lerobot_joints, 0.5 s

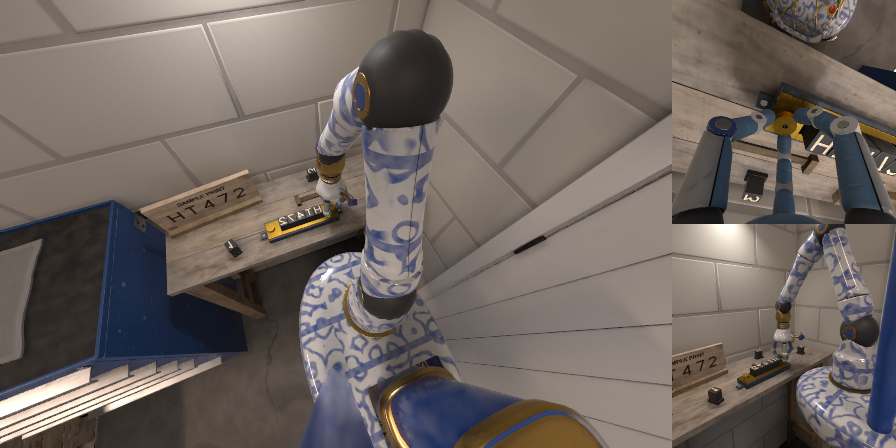R joints 10 18 9 130 -3 33 -82, 401 -8 48, 0 2 -100, 11 99 2, 26, tips 0 -20 146, 19 10 146, -18 11 146. Torso joints 541. Base. Camera 1 128 687, 45 -17 -88, -36 -93 0
{"j1.pos": 10.2, "j2.pos": 17.6, "j3.pos": 9.1, "j4.pos": 129.9, "j5.pos": -3.4, "j6.pos": 32.9, "j7.pos": -82.2, "grip.pos": 18, "thumb_x.pos": 0.0, "thumb_y.pos": -20.2, "thumb_z.pos": 146.0, "index_x.pos": 19.1, "index_y.pos": 10.4, "index_z.pos": 146.1, "middle_x.pos": -17.7, "middle_y.pos": 10.6, "middle_z.pos": 146.3, "t1.pos": 540.6, "forward.pos": 0.0, "left.pos": 0.0, "turn_left.pos": 0.0}

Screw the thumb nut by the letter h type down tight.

{"j1.pos": 23.0, "j2.pos": 16.7, "j3.pos": 15.9, "j4.pos": 127.8, "j5.pos": 8.3, "j6.pos": 38.3, "j7.pos": -106.8, "grip.pos": 41, "thumb_x.pos": 0.0, "thumb_y.pos": -37.4, "thumb_z.pos": 146.0, "index_x.pos": 32.4, "index_y.pos": 18.2, "index_z.pos": 146.1, "middle_x.pos": -32.0, "middle_y.pos": 18.4, "middle_z.pos": 146.3, "t1.pos": 540.7, "forward.pos": 0.0, "left.pos": 0.0, "turn_left.pos": 0.0}
